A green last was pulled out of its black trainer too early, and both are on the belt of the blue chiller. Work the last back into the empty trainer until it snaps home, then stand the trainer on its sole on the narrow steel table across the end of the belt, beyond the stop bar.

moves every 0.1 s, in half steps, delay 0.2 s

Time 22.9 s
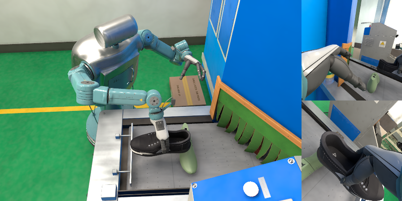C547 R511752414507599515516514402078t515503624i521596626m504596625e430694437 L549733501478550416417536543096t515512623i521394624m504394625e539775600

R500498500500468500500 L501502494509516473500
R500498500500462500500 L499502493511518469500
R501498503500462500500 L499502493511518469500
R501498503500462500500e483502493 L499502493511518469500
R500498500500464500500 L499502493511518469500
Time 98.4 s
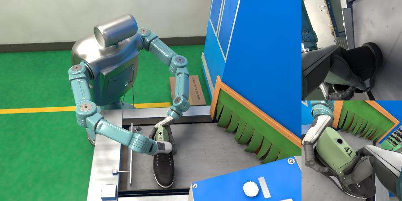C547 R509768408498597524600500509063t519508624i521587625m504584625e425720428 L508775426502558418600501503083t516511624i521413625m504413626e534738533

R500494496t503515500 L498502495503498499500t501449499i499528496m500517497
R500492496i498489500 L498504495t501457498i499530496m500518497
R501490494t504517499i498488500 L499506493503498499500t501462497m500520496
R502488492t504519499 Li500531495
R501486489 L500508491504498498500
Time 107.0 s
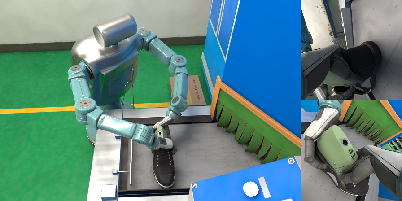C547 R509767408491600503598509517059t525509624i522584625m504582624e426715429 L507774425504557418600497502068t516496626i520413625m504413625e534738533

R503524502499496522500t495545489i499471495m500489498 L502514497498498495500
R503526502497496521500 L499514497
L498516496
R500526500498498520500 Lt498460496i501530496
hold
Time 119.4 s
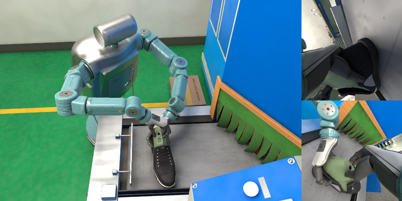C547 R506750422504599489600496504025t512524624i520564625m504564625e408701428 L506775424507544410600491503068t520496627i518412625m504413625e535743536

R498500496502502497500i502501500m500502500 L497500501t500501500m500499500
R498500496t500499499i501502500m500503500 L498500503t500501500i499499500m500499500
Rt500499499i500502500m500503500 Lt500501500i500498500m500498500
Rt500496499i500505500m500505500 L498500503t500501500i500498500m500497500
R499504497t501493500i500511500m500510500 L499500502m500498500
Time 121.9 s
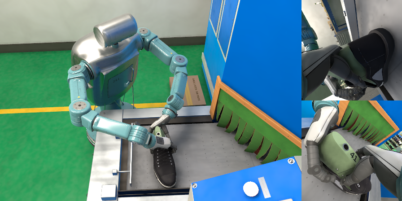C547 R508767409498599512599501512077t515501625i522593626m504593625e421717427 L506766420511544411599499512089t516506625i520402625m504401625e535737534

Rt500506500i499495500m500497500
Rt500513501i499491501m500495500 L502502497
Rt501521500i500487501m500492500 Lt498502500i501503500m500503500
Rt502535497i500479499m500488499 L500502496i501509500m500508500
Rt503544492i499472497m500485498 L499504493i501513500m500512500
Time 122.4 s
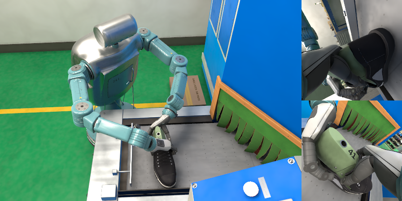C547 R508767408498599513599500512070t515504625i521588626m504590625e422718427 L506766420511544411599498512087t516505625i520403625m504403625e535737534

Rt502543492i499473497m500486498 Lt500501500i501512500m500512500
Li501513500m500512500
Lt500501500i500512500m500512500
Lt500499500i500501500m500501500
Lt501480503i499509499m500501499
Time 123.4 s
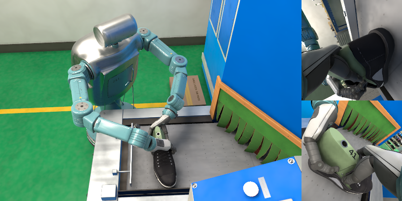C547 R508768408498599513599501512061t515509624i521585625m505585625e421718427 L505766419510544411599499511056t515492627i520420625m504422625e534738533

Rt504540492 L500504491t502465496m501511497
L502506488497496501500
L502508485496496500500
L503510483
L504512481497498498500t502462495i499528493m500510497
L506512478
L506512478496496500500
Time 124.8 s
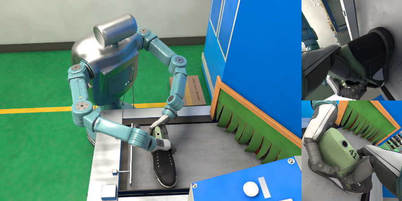C547 R508767408498599512599501512061t515509624i521585625m505585625e422718427 L505766419511542410599498511055t516492627i521420625m504423624e534739533

R504482493 L506516478489498499500
R505476491 L506516478488498498500
R506472490501502498500t503540492 L506516478487498499500
R506470490 L504516477485500498500
R504470489 L506516478485500498500
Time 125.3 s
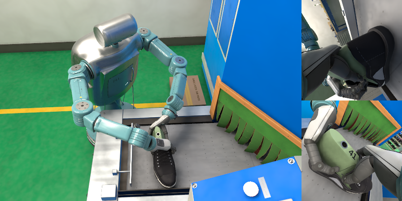C547 R508767408496599513599502513060t516510624i522585625m505586625e423717427 L505766419511540409599498511055t517492627i521420625m504423624e534740534

R504472489
hold
hold
hold
R504486489501504498500 L500514484492500498500
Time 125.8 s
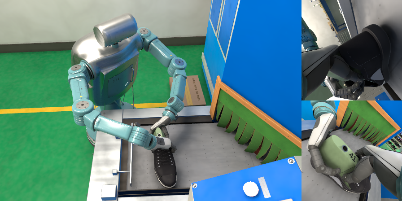C547 R508764408497599513599501514055t516515624i522583626m505586625e422717427 L506766417512535407599498512055t517492627i519421625m504423624e533743533

L503514479491500500500
L504516477489500499500
R505486491500502500500 L503518479488500498500
Rt503533493 L504520481487500499500
hold
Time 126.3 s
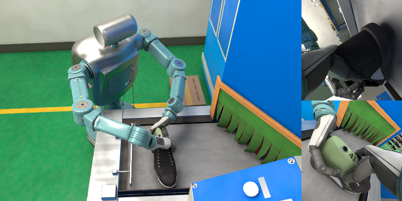C547 R508764408496599512599502515054t515516624i522582626m505587625e423717428 L506766417512531406599499512054t518492627i519421625m504424624e532745533

R503486490501504498500t503531494i498480497m499489498 L504516481491500500500
hold
R504486489t503530494i499481497m499489498
Rt503529495
Lt499471498i501521496m500506499
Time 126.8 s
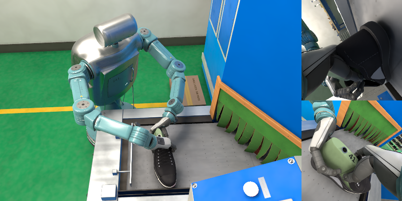C547 R508764409495599513599503515053t515516624i522582626m505587625e423717428 L506766417511530405599500512054t519492627i519422625m504424624e531747534

R504490493499504497500 L502514485492500498500t500490500i500507499m500502499
R502492497497502498500e494484499 L502516488489500499500t500501500i500499500m500499500
R503494499497502498500t503531493i499480497 L500516491t500501500i500499500m500499500
R502494501497502498500t503532493i499479497 L501514494491500500500t500501500i500498500m500498500
R502494501495502497500 L500512496492500498500t500501500i500497500m500497500
R501496503 L501510498t500506499i501492500m500492500
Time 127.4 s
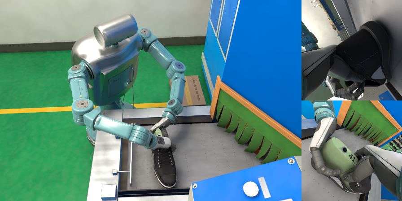C547 R507765409495599510599503516053t515517624i522582626m505588625e422715427 L506768417511526404599500512058t518495627i518420625m504423624e532750535

R501496503498502499500 L500508500t498513498i502479500m500482501e501504503
R502496501 L500506500t497516496i503479500m500480501
R503492499498502499500 L499506502497500501500t497516495i502487500
R502488497 L499506502t498513495i501497500m500493500
R501490498 L500506500497498501500i500502500
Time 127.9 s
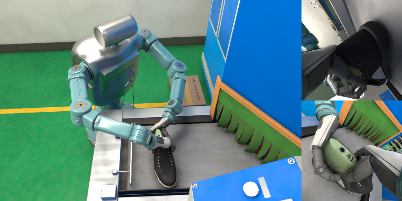C547 R507767411495600508599503516052t515517624i522582626m505588625e420715427 L506768417511525404599499512096t515511623i521397625m504401625e533749536

R501492498t502529494i498480497
R501494498 Lt500501499
R501494498 L499504502498500499500t500498501
R502494497 L498502508502500501500t502495502
Rt503530494 L497498517508500502500t503493503
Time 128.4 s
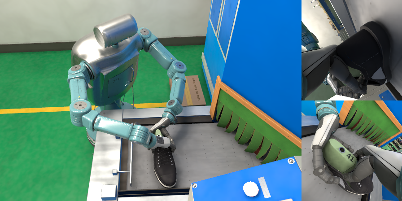C547 R507768411496600507599503516053t515517624i521582626m505588625e420716427 L506768417512525404599499512096t514518620i521399625m504399625e533749536

L497494521511500501500t502493503
L496494519511500501500t501493502
Rt502531493i499478497 L497494517511500504500
L498494515511500504500t499501500
L499496511
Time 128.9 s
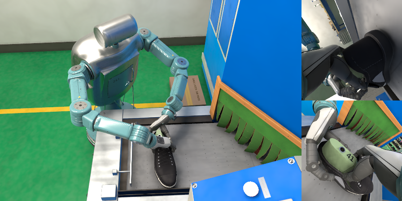C547 R507768411496600508599503516053t516518624i521582626m505588625e420716427 L505767422511534407599500512094t516508624i521399625m504399625e537743538

L500500504503500499500t499504499
hold
Lt500499500
Lt500498501
Lt500497501
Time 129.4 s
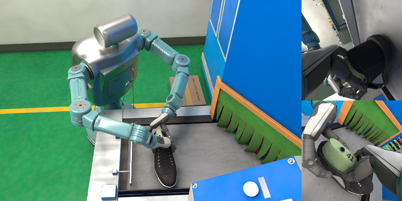C547 R507768411496600508599503516053t516518624i521583626m505588625e420716427 L505767423511538408599500512096t515511623i521399625m504399625e539740538

Lt500496501
Rt501531492i499477496m500487498 L499498502t500497501
hold
hold
hold
R498498499t500524495i500483498m500490499 L504504509506496501500
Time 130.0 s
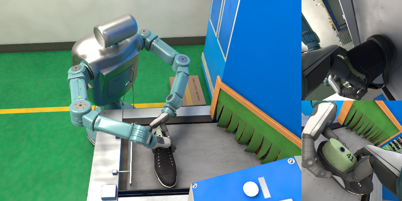C547 R507768411496600508599503516052t516518624i521582626m505588625e420716427 L505767423511538408599500512094t515508624i521399625m504399625e539740539

R500500500t500508499i500494500m500497500 L507512520513492501500
R500502500t500499500i500501500m500500501 L507520520513494501500
R502500501502500501500t500499500m500501500 L504526514511498501500
R500500500t500498500i500502500m500501500 L500530509508500502500
Rt500498500i500503500m500502500 L498532508506500501500
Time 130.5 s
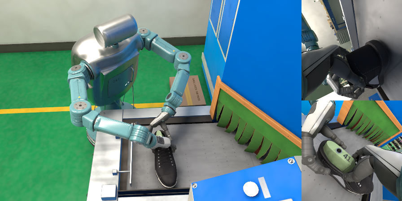C547 R508769411496600508599503516055t516516624i521583626m505590625e420716427 L506770427514544412599500516093t515507624i521399625m504399625e541736540

Rt499493500i500508500m500505500 L498532508506500501500
Rt499483500i499516499m499512500 L498528508506500501500e498500499
Rt499482500i499520498m499515500 L497518505504500500500e499496497
Rt500489500i499520497m498515500
Ri499519495m498513500 L498502499t500497500
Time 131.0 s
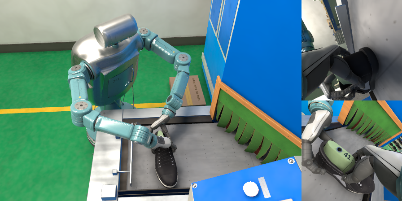C547 R507769412494600508599504516073t515504625i521588627m505595624e421716427 L506778429514550414599500516095t515509624i521399625m504399625e541738540

Ri499519495m498512500
Ri499519494m498512500 Lt501496500
Ri500519494 Lt501496501
Ri500519493m499511500
Rm499510501 Lt500494501i500504500m500503500
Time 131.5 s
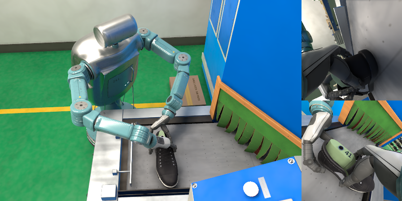C547 R507769411494600508598505517087t515497625i520596627m504602624e421716427 L506779429514550415599500516095t515509623i521399625m504399625e541738540

Ri500519492 L502500501500502500500t500495501i500510500m500509500
Ri501520491 L507500499i500513500m500512500
R504500500502502497500i501520491 L512500500500504500500i500513500m500512500
Ri501520490 L512500500i500506500m500505500
Ri501518490 L507500499500502500500i500504500m500505500
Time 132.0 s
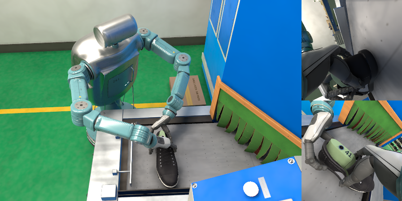C547 R507769411493600507598505517089t515497625i520597627m504603624e421716427 L507779429513550414599500515083t515508623i521411625m504409625e541740541

R502502501504502498500i501515491 L503500499t500492501i500503500m500501500
Rm499500502 Lt500477502i500512499m500506499
R503502499501502498500i500511497m499494502 Lt501459499i500522497m500510498
R506500501m499491502 L497502498t503449494i499527494m500514497
R510500503i499511499m499489502 L493504496i499528494m500511498
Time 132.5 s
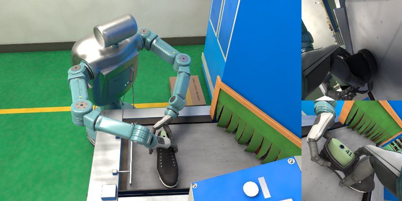C547 R507769411493599508598505517096t515497625i522601621m504615625e421716427 L509779429512550414599500514069t515502624i521419625m504417625e541741541

R513500505m499488502 L493506496t503449491i499531492m500514497
R513502505i500513499m499487501
R515502506497504498500i500515497m500487500 L493506496
R515502511491506495500i501518496m500488500
R513500514486506492500i501522494m500488500
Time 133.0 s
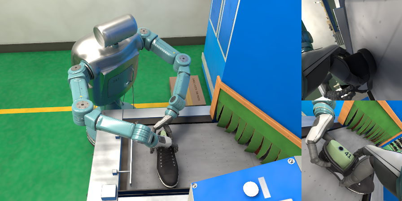C547 R509768412494600507599504516087t515497625i520592627m503607626e422716428 L509779429512550414599500514066t515500624i521420625m504418624e541741541

R510498519482504492500i501525493 Lt504451492i500529493m501513498
R509494526476500493500i502528491m501491500e480464503 L493506496t504452493
R506492531472498493500i503530490
R503490536467498493500i504532489 Lt503454494i499527494m500511498
R498496529469500494500i502507497m501497500 Li499526494
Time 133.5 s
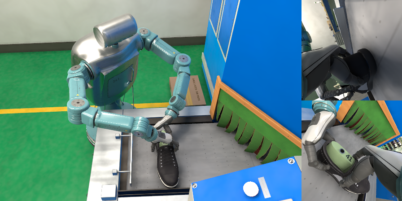C547 R511766416501599487599501513089t515497625i520604625m503598625e417708427 L509779429512550414599500514066t515501624i521420625m504419625e540741541

R497496514482500495500i500490503m500504500 Lt503455495
Ri499482506 Lt503456495i500526495
R498502499i499486503m500502500
Rm500499500
Rt500501499i500496500m500497500
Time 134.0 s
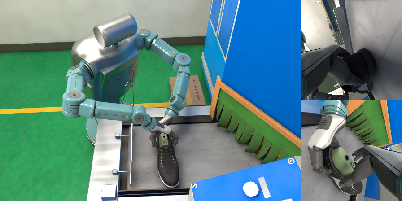C547 R510765419504596473599500513088t515497625i522602625m504598625e415703428 L509779429513550414599500514067t515501624i521420625m504419625e540741541

R502502501502500501500t500507499i500493500m500492500 L495506497
R505502503t500511500i500488500m500488500 L497504498
R507500504503502502500t500513500i500486500m500488500 L498504499500500500500
R507498504t500513500i500487500m500488500 L498502499t502457495i499525494m500510498
R507498504503502499500t500511500i500487500m500488500
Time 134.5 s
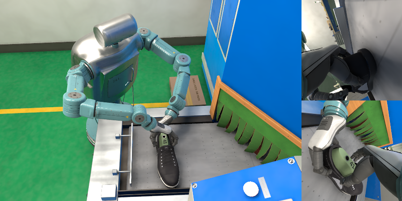C547 R511765420503597475599500512064t516507624i521585625m504586625e416703429 L510779429512550414599500514067t515501624i521420625m504418625e541741541

R506500506503502499500t500510500i500488500m500488500
Rt500509500i500489500m500488500 L498502499
Rt500509500i500489500m500488500
Rt500510500i500489500m500488500
Rt500499500i500499500m500494500
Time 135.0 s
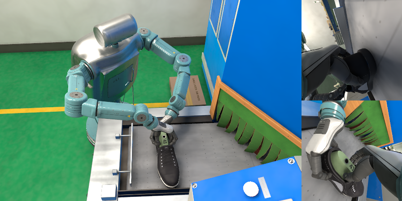C547 R512765421502597476599500511034t515521624i521569625m504570625e417703429 L510779429512550414599500514067t515500624i520420625m504418625e541741541

Rt501517495i499490496m500496497
R498506499502500501500t503534488i499480492m501492495
R498504499t505545480i499472488m501487493
Rt505543481
Rt504544480i496470487m500484493
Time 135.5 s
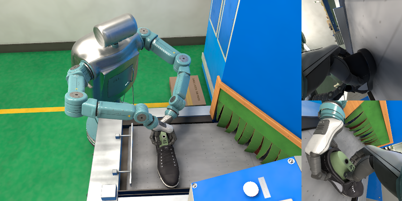C547 R512765421503597477599500511028t516523624i524567625m504566625e417703429 L509779429512550414599500514067t515500624i520419625m504418625e541741541

Ri490472488m500486495
Rt503545479
hold
hold
hold
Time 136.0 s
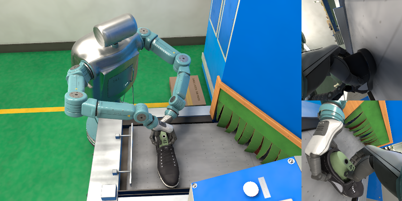C547 R512764421503597477599499511027t515524624i520566625m504566625e417703429 L509779429513550414599500514067t515500624i520419625m504418625e541741541

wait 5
R500508496
R502512497
R502518497502500501500
R500524496
R500528496
R501532494t506544480m501485494
hold
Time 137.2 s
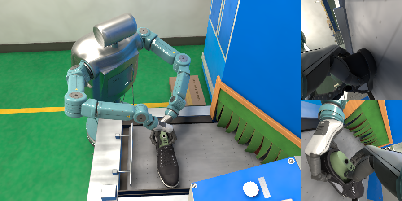C547 R513765421504597477599498512027t514523624i519566625m504565625e417704429 L509779429513550414599500514067t515500624i520419625m504418625e540741541

hold
hold
R501530494
R502532497502500501500
R502532497
R502530497
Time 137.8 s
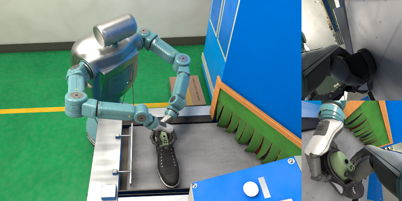C547 R513765422504597477599499511027t514522624i519565625m503564624e417704429 L509779429513550414599500514067t515500624i520419625m504418625e540741541

R502524497 L498504499500500500500
R500514496 L498506499
R499504497e497496501 L499508497
R499498497e499492502
R501496498
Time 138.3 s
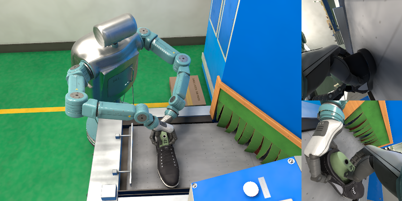C547 R513765422503597477599499511027t514522624i519565625m503564625e417704429 L509779429513549414599500515067t514500624i520419625m503418625e541741541

R501492498 L499508497
hold
hold
hold
R500494500
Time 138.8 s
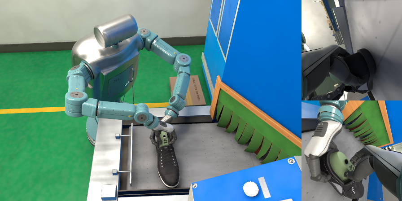C547 R513764422503597478599499512027t514523624i519565625m504564625e417703429 L509779429513549414599500515067t514500624i520419625m503418625e541741541

R500492500
R501490498
R501490498502500501500
R500490500
Rt505544480i501471487m501485493
hold
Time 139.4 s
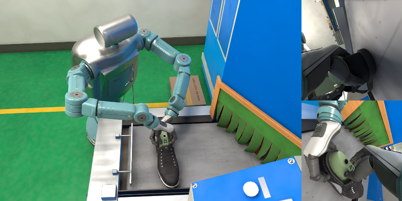C547 R513763422503598479599500512027t515523624i519565625m504564625e417703429 L509779429513549414599500515067t514500624i520419625m503418625e541741541

hold
R500486496504500500500 L499510497
R502478492511500501500 L499510497500500500500
R504472489512500502500
R503472490511500501500
R502478492509500500500
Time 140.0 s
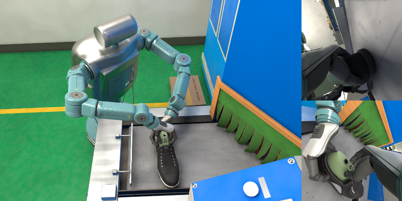C547 R513761421502599484599500512024t515524624i520563625m504563624e418704429 L509779429513549414599501515067t514500624i520419625m503418625e541741541

R500490496508500502500t504530484i500482492m500490497
R499502497t505524488i500481492
R498504499502500501500t500487507i501509504m500508506
R498504499t500490506i501504503m500506505 Lt505458496i500526495m501511498
Rt502505500i500497499m500501502
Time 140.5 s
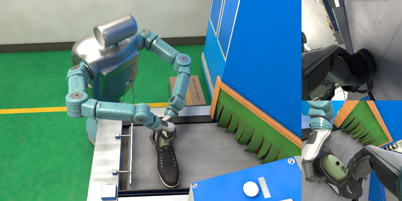C547 R514757420502599490599499512000t515546619i520553623m504551621e418704429 L509779429513549414599501515067t514500624i520419625m503418625e541742541

Rt500497502i501501501m500501501
Rt500497501i500501501
L501502498500500500500t505457495
hold
hold
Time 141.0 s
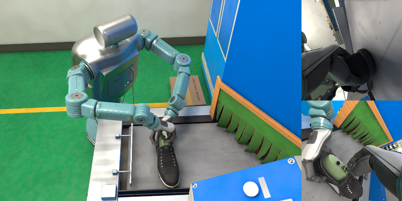C547 R513757420502599490599499511003t515538624i521557625m504556625e418705429 L509779429513549414599501515067t514500624i520419625m504418625e541741542

hold
hold
R499510506494500499500
R497518514489500499500
R497522517487500499500
R499522513488500498500
